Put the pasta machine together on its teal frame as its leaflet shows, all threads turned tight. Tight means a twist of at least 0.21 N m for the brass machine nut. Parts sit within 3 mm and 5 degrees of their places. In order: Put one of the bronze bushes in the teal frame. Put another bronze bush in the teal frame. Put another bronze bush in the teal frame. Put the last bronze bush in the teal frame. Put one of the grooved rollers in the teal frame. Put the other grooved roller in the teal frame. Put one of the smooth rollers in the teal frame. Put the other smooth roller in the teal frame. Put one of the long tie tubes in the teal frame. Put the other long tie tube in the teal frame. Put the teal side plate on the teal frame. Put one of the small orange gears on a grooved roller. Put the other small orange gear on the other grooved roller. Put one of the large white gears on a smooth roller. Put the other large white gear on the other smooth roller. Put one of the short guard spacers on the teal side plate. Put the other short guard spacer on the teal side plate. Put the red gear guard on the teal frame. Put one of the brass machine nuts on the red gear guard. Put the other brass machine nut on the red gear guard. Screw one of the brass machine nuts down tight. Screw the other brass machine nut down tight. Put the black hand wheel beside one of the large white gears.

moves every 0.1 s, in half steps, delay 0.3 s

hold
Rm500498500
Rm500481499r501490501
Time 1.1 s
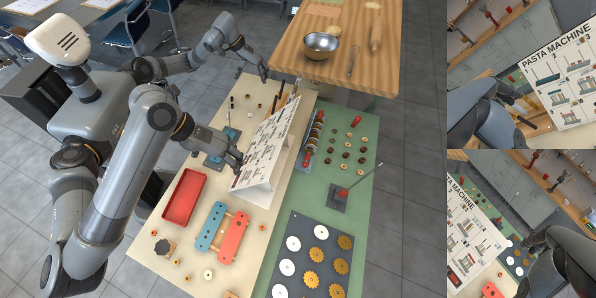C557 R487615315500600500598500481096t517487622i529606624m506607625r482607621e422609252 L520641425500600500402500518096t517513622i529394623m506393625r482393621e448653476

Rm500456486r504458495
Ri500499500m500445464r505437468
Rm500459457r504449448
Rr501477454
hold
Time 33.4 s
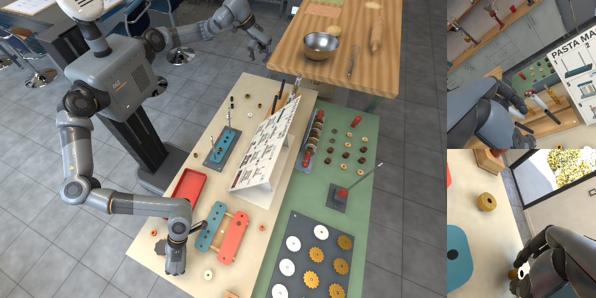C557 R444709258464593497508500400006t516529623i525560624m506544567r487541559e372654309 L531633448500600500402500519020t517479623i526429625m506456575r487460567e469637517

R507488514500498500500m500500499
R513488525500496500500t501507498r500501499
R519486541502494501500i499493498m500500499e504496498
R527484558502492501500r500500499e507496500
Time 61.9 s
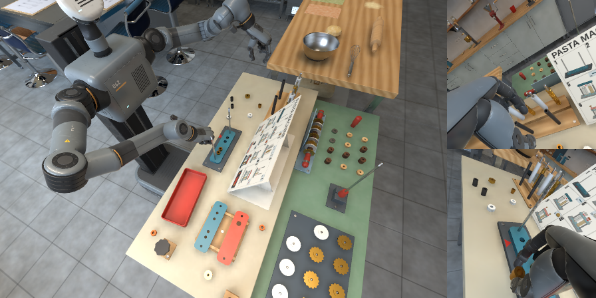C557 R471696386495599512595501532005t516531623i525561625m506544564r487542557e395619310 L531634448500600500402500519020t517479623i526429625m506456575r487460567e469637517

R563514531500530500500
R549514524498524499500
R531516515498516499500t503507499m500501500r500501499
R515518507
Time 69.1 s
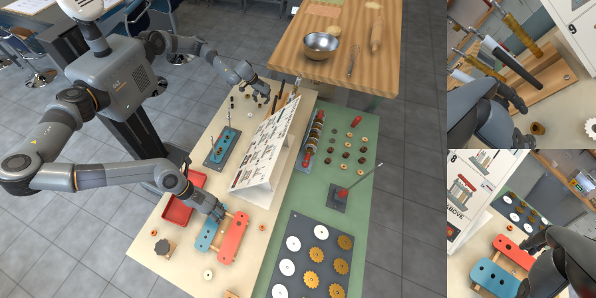C557 R476682302499600500590500455096t517488622i529601625m506607624r482604622e366610304 L541703455502599512402499519020t517479623i526429625m506456575r487460567e455660521

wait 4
Rt500503501i500501500m500499500r500499500 L500502500
Rt500512502i500496500m500493500r501493500 L500512500501498498500t500495500i500504500
Rt500516501i499490499m500488500r501488500 L502524501
Ri499490499m500487500r501488500 L502530501i500504500
Rt500503499i500498499m500494500r500495500 L500526500t500496500i500504500
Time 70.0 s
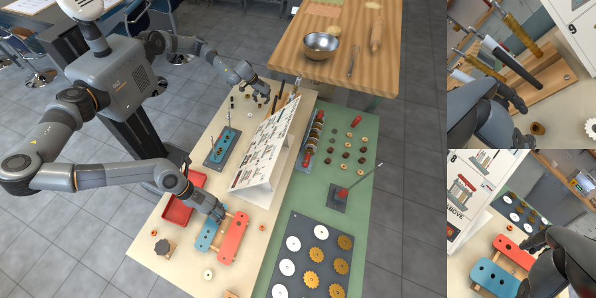C557 R475682302499600500590500455096t517489622i529601625m506606624r482606621e366610304 L541703455502599512402500518019t517478623i526429625m506456575r487460567e455661521

Rt500501500i500498500m500495500r500495500 L500516500i500504500
Rm500496500r500496500 Lt500496500i500505500
Lt500496500i500505500
Lt500496500i500505500
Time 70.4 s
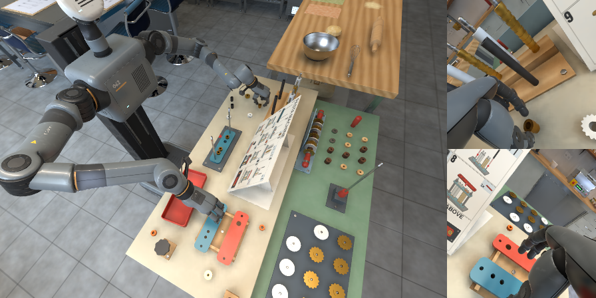C557 R476682302499600500590500455074t517503623i528592624m506594624r483594621e366610304 L541709455502599513402500518011t517473623i525435625m506456575r487460567e454663520

Lt500498499i500503499r500500499
Lt500494498i499506497m500500497r500500497
Lt501493498i500507497
Lt501492498m500500497r500500497
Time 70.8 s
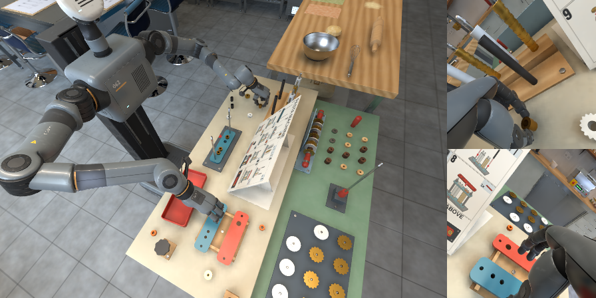C557 R475682302499600500590500455070t517503624i528590625m506590624r484591621e366610304 L541709455502599513402500518007t517471624i525438625m506456575r487460567e454663520

Lm500500497r500500497
Lm500500497r500500497
Li499507498m500500497r500500497
hold
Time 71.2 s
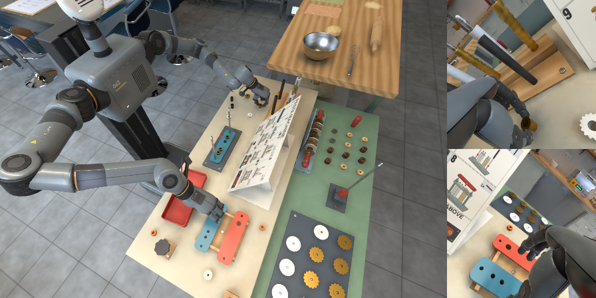C557 R476682302499600500590501455070t517503624i528590625m506590624r484590621e366610304 L541709455502599513402500518006t516470623i525439624m506456572r487460564e454663520

Lm500500497r500500497
hold
hold
Lt502493499m500500497r500499499
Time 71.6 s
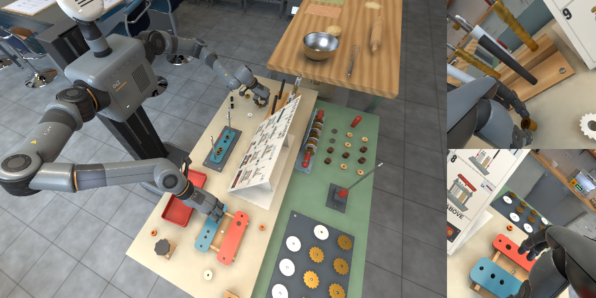C557 R476682302499600500590501455070t517503624i528590625m506590624r484590621e366610304 L541709455502599513402500518006t516470623i525439624m506456568r487460560e454663520

hold
hold
Lm500499499r500499499
L498496499
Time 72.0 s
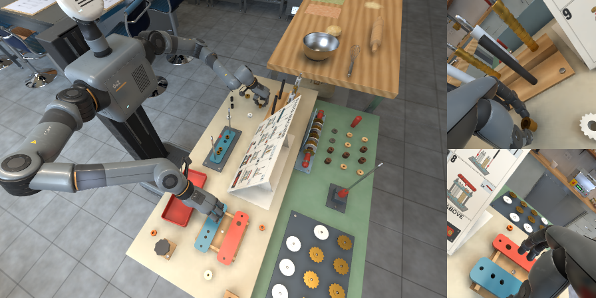C557 R476682302499600500590500455070t517503624i528590625m506590624r484590621e366610304 L541709455502599513402500518006t516470623i525439624m506456564r487459558e454663520

L498482499
L498462496t502493498r500499499
L490444479e517480499
L481432459
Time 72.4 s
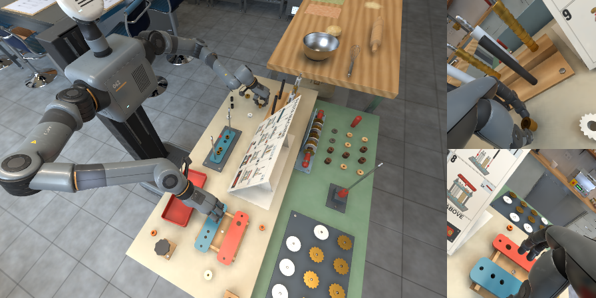C557 R476682302499600500590501455070t517503624i528590625m506590624r484590621e366610304 L541708455502599513402500518006t516470624i525439624m506455563r487458557e454662520

L469438437502502501500
L461450420
L458464411500502500500
L457472408500502500500
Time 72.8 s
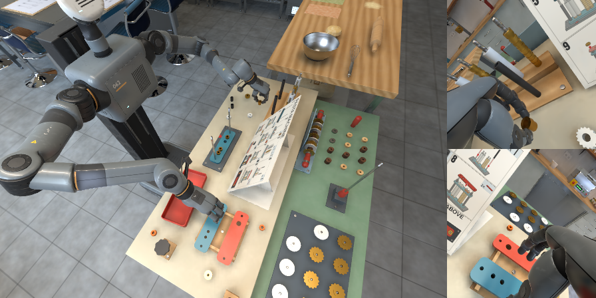C557 R475682302499600500590500455070t517503624i528590625m506590624r484590621e366610304 L537695446502599513402500518006t516470623i525439625m506455563r486458556e459660518

L456480407
L455484404500502500500
L455488404e527508429
L454490406499502502500e525504425
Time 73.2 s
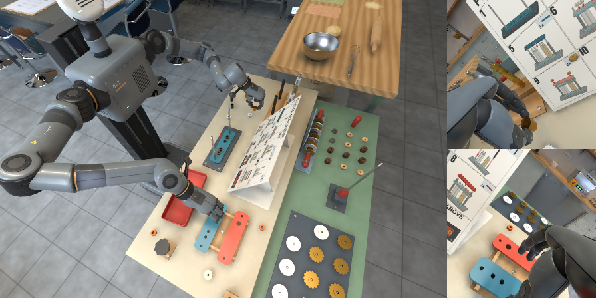C557 R476682302499600500590500455070t517503624i528590625m506590624r484590621e366610304 L528688426503599513402500519006t517470623i525439625m506455563r486458556e465663505

L451492406e520506422
L450496408500502500500
L448498414
L449502421500502500500
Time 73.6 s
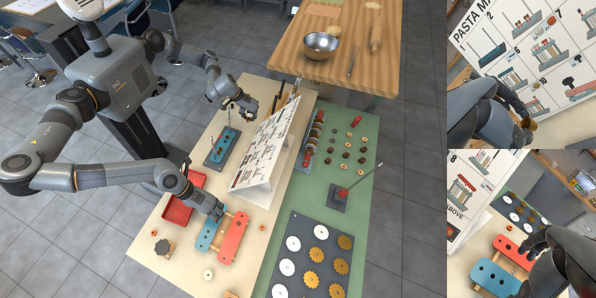C557 R476682302499600500590500455070t517503624i528590625m506590624r484590621e366610304 L517686405502599513402499520006t517470623i525439625m506455563r486458556e471665488

L449508436500504500500t503493498
L446518451
L449532483498504499500
L451542513497506501500e485522526
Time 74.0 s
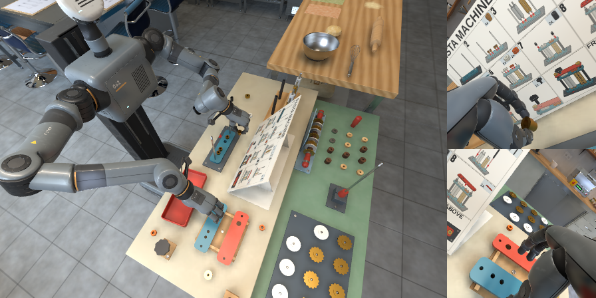C557 R475682302499600500590501455070t517503624i528590625m506590624r484590621e366610304 L506687388503599513403500522006t517470623i525439625m506455563r486458556e471666473

L456546531499506502500e484520542
L463546535500506500500
L476540525500508500500
L487532513501508503500
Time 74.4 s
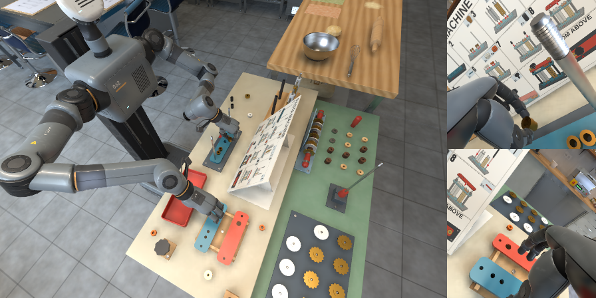C557 R475682302499600500590501455070t517503624i528590625m506590624r484590621e366610304 L495695388503599512403500526006t518470623i525439625m506455563r486458556e468671477

L495516504
L499506502
hold
hold
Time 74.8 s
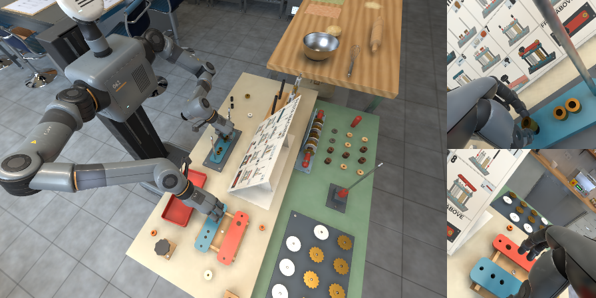C557 R476682302499600500590500455070t517503624i528590625m506590624r484590621e366610304 L492702392503599512405499530006t518470623i525439625m506455563r486458556e465673482

L500502504
L500504504
L500508504
L499508502
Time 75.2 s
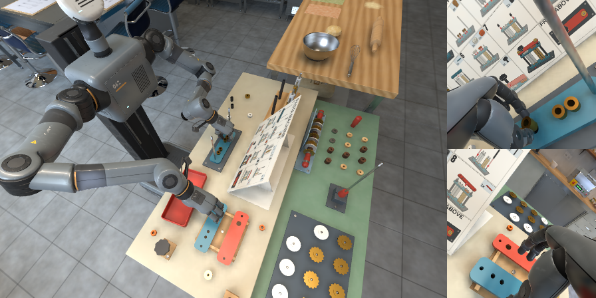C557 R475682302499600500590500455070t517503624i528590625m506590624r484590621e366610304 L492702392503599512405499530006t518470623i525439625m506455563r486458556e465673483

L500504500501500498500
hold
L500500500
hold
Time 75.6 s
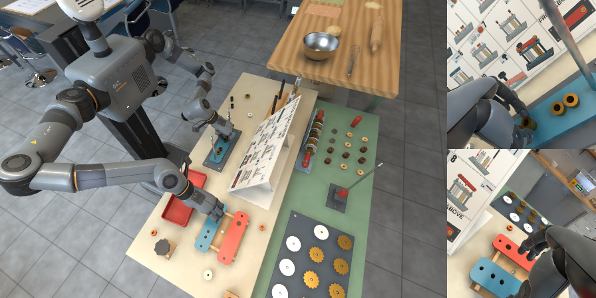C557 R475682302499600500590500455070t517503624i528590625m506590624r484590621e366610304 L492704393503599513405499530006t518470623i525439625m506455563r486458556e465674483

Lt501495499i500505499
L500504500t500498500i500502500
L500508500t500501500i500499500
L500506500501500498500t500501500
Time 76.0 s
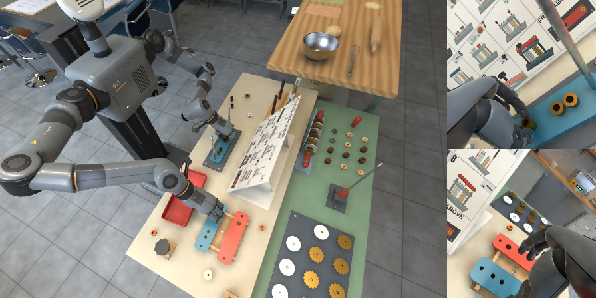C557 R475682302499600500590500455070t517503624i528590625m506590624r484590621e366610304 L492704393504599513405500530007t518470623i525439625m506455563r486458556e465674483

Lt500502500i500498500
Lt500502500i500497500
Lt500503500i500496500
Li500496500
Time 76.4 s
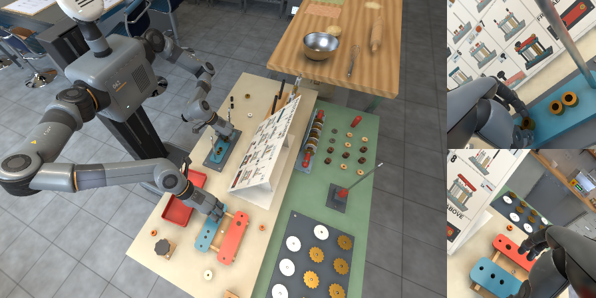C557 R475682302499600500590500455070t517503624i528590625m506590624r484590621e366610304 L492705393504599513405500530009t517472623i525437625m506455563r486458556e464674483

Lt500501500
Li500498500
hold
hold
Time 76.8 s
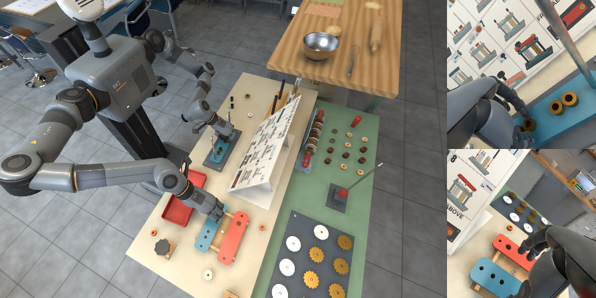C557 R475682302499600500590500455070t517503624i528590625m506590624r484590621e366610304 L492705393504599513405500530014t517474623i525433625m506455563r486458556e464674483

hold
Lt500501500i500499501m500500501
Lt500509501i501489502m500503511r500503504
Lt500523502i502477502m500493539r501505525
Lt500532500i503466499m500460557r500481557
L500502500t500528497m500444547r496445560
Lt500517496i502484496m500446521r495432537
Li501493498m500472503r496452508
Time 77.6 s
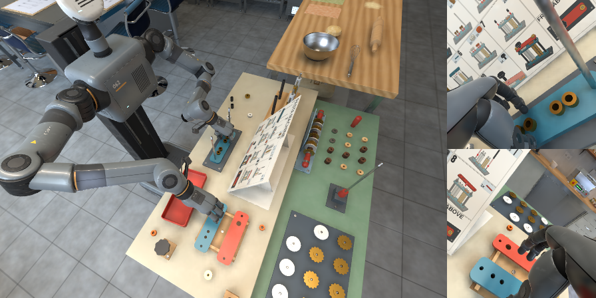C557 R475682302499600500590500455070t517503624i528590625m506590624r484590621e366610304 L492705393504599513405500530037t517489626i527416627m506456590r487464572e464674483

Lt500503499m500487499
Lr499493498
Lm500497500
hold
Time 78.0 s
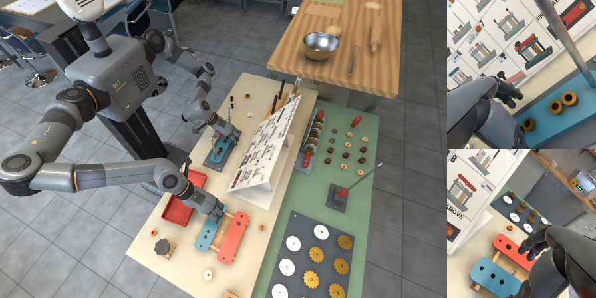C557 R475682302499600500590500455070t517503624i528590625m506590624r484590621e366610304 L492705393504599513405500530096t517512622i529394623m506397625r482398622e464674483

hold
L500484500t500491502i500503501m500503500r500503500
L499468497t500486502i499508502m500508500r501509500
L502452482497500501500t500483501i499511501m500511500r501512500
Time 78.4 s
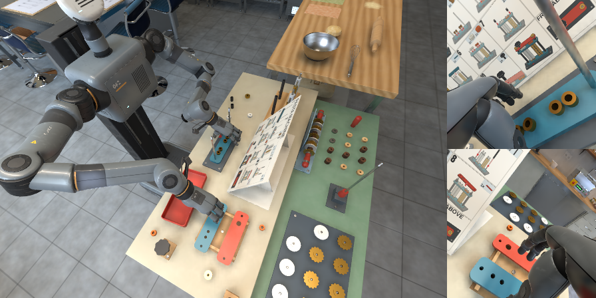C557 R475682302499600500590500455070t517503624i528590625m506590624r484590621e366610304 L492705393504599513405500530096t517513622i529394623m506393625r482393621e464674483

L510440470496500502500t500488500i499512500m500512500r501512500e519482467
R500500500 L533430479496500502500t500490500i499510500m500512500r501512500e525472476
L554428497494500501500t500488500i499511500m500512500r501512500e524468492
L568430516494500501500t500486500i499512500m500512500r501512500
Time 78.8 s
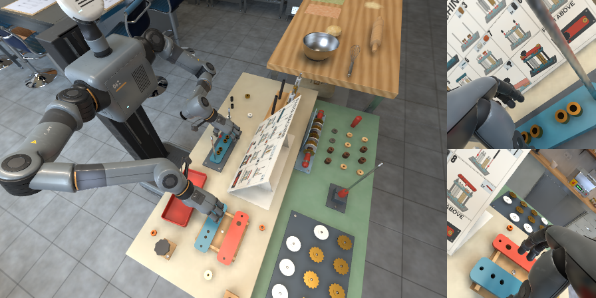C557 R475682302499600500590500455070t517503624i528590625m506590624r484590621e366610304 L493695389504599512405500530074t517495624i528406625m506404625r483406621e467672479

L574436529t500494500i499510500m500512500r501512500
L575440535497500501500t500498500i499511500m500511500r501506500
L576444537496500500500t500499500i500505500m500505500r500505500
L579444540496500500500t500498500i500504500m500504500r500503500
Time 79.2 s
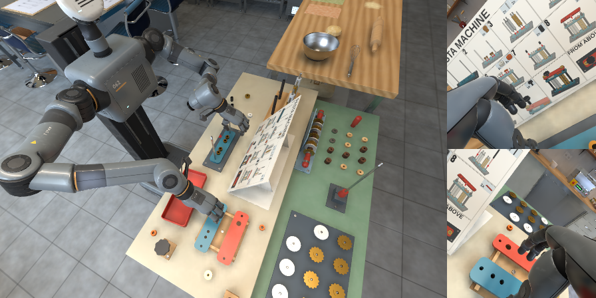C557 R476682302499600500590500455070t517503624i528590625m506590624r484590621e366610304 L507680391503600509405500530046t517482624i527420625m506419625r485421621e472665479

L580444542497500501500t500497500i500502500r500503500
L577448543497500501500i500504499
L578448541i500501500
L579452544497500501500
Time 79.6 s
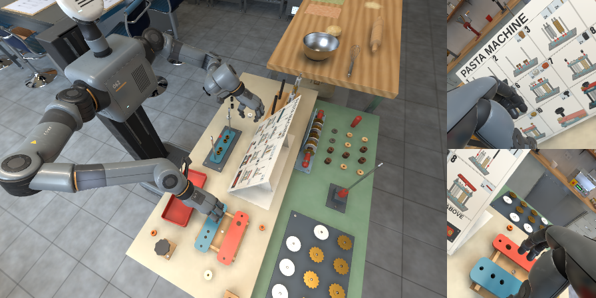C557 R476682302499600500590500455070t517503624i528590625m506590624r484590621e366610304 L524668400502600506405500530039t517481624i526426625m506426625r485426621e475658483

L580454545e514462511
L582462546497500501500e513462509
L585466546496500500500e511466505
L583480544
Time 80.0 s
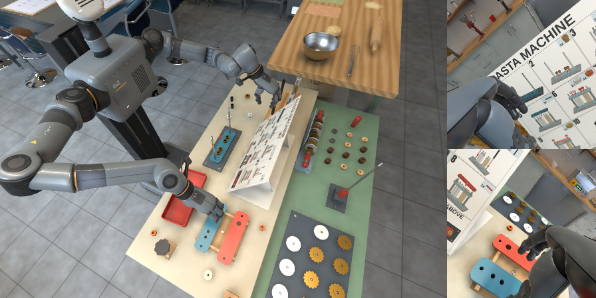C557 R475682302499600500590500455070t517503624i528590625m506590624r484590621e366610304 L541657409501600504405499531037t517480624i526427625m506427625r485427621e478650486

L579498544497500498500
L570528539
L557554530498498499500
L536570518
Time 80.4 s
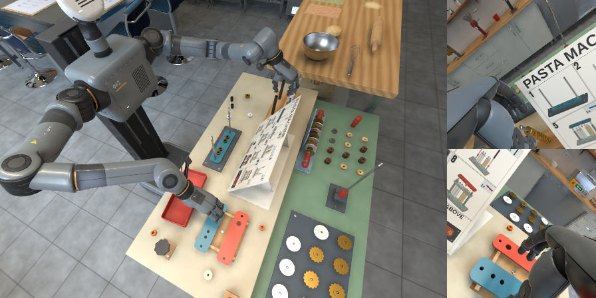C557 R475682302499600500590500455070t517503624i528590625m506590624r484590621e366610304 L560653419500600502405500531036t517480624i526427625m506427625r485427621e481644486

L518574509498500499500
L505562503
L500544500
L498522499
